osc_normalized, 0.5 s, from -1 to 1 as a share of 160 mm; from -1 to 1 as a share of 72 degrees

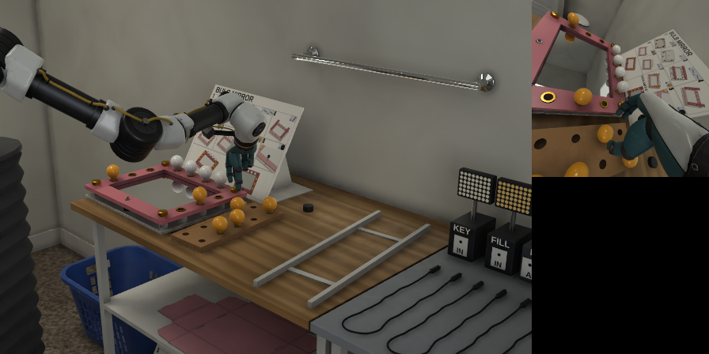R 466 -555 109, 0 1 -100, 86 51 0, 49, tips 15 14 124, 24 78 125, 6 79 125, -10 40 66, -22 39 59. Base. Camera -1273 -1165 779, 90 27 -34, 29 -96 -1

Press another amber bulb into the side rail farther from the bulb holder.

[0.004, -0.008, -0.069, -0.001, 0.000, -0.003, -0.04, 0.000, 0.000, 0.000, 0.000, 0.000, 0.000, 0.000, 0.000, 0.000, 0.000, 0.000, 0.000, 0.000, 0.000, 0.000, 0.000, 0.000, 0.000]
